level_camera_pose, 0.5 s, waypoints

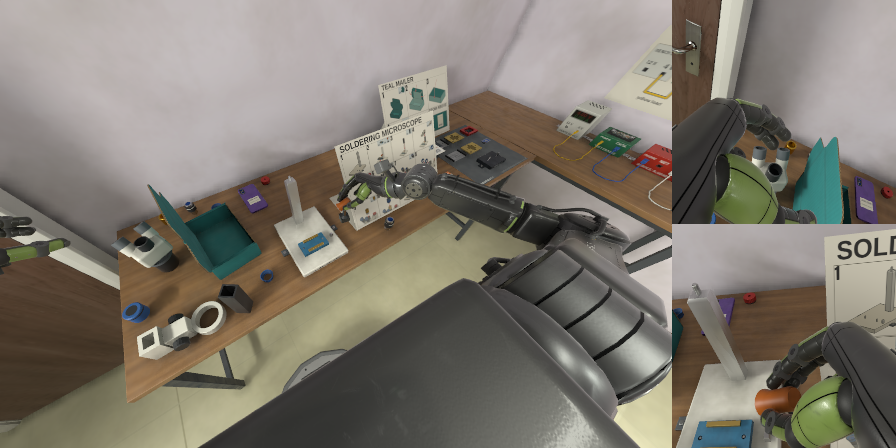R 26 485 448, -65 74 -19, -27 0 96, 18, tips 16 27 124, 24 59 126, 6 61 125, -10 43 56, -22 42 51. L -448 278 188, 30 57 76, 93 0 -37, 68, tips 15 -5 125, 24 -88 126, 6 -88 125, -10 -40 65, -21 -39 59. Base. Head -29 53. Camera 665, 0 80 60, 100 0 0
R506621362435574481473500596018t500500500i500500500m500500500r500500500l500500500 L388570297530557576593500463068t500500500i500500500m500500500r500500500l500500500 B500500500 E500500

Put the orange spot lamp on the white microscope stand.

R496632359443574463445500584004t502510498i498493498m500496498l501499502 L388570297530558576593500463068t500501500i500499500m500499500l501500499 E501499
